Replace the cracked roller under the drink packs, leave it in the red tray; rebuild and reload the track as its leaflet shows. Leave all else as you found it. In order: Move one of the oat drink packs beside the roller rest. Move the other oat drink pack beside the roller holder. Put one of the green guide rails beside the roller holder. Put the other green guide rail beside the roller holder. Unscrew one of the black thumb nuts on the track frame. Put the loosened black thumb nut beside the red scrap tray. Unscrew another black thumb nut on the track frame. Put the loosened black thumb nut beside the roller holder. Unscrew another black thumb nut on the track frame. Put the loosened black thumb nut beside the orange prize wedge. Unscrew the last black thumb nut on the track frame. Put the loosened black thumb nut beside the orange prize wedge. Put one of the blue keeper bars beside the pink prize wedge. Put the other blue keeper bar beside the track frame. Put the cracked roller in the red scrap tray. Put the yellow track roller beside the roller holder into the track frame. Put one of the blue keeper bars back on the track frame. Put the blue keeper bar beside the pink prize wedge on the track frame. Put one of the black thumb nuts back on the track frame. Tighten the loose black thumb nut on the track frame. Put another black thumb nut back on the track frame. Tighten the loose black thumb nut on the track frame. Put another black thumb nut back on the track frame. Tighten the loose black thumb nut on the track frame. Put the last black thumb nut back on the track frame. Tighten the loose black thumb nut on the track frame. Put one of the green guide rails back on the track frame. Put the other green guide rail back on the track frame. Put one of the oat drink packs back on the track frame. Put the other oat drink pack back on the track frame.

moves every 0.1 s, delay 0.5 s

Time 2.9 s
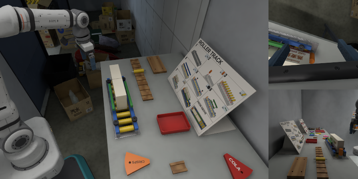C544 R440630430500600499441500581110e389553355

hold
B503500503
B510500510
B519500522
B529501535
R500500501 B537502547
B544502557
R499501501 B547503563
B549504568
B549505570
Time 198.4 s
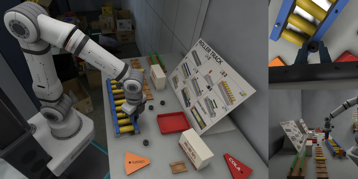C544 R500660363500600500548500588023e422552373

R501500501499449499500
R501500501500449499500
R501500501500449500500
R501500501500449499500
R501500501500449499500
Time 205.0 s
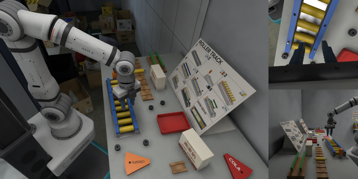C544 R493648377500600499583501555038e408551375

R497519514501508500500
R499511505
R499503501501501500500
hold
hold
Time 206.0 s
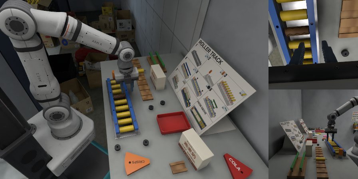C544 R490654403500600500597500523038e413551376

R500503500
hold
R500500500
R500500500500501500468
hold
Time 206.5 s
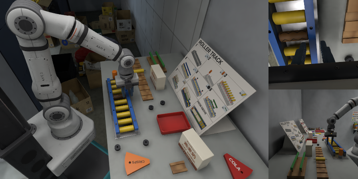C544 R490664404500600500597500523032e419551379

R500500500500500500500
hold
hold
hold
R500497500
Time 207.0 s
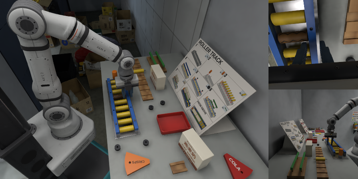C544 R491665404500600500598500522020e419551379

R500485500
R500471499
R500467497
R502470492500501500500
R508478478500503500500
R512486463500504500500
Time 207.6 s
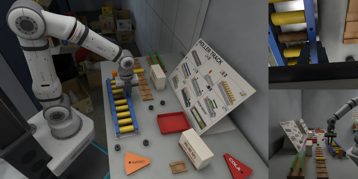C544 R491662404500600500598500522015e418551378

R515493454500505500500
R516497450499505500500
R517500449499505500500
R517502449499505500500
R517503449498505500500
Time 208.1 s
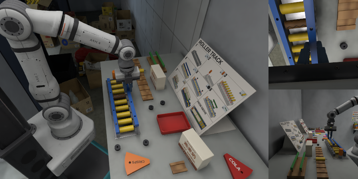C544 R494649395500600501598500518015e411551375

R517504449498505500500
R516505449499505500500
R516505449499505499500
R517505449499505499500
R517506449499505500500
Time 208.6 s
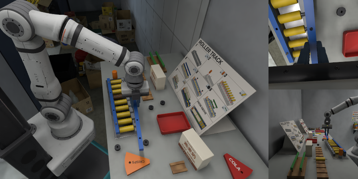C544 R503648368500600501600500509015e418551374

R517507449499505500500
R517507449499505500500
R517508449499505500500
R517509450499505500500
R516510451499505500500
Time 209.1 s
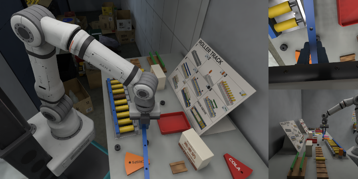C544 R512651340500600501600500499015e432554367

R515512452499505499500
R514516459499504499500
R511520468500503500500
R507526482500502500500
R503530494
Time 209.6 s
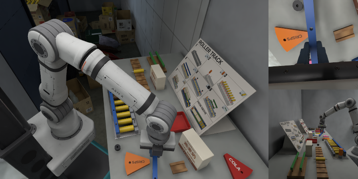C544 R521655313499600500599501490015e446560355

R500526500499501500500
R500520500
R500511500
hold
hold
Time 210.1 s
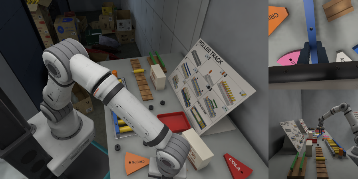C544 R526668299500600501599500485015e456568345

hold
R500500500500500500517
hold
hold
hold
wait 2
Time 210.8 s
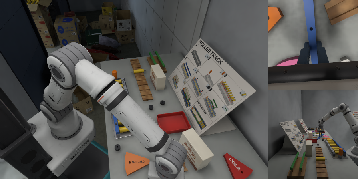C544 R526673299500600500599500484015e457569344

R500498500
R500487501
R498476503500499500500
R492473514500498500500
R485476527500496500500
R480480538500495500500
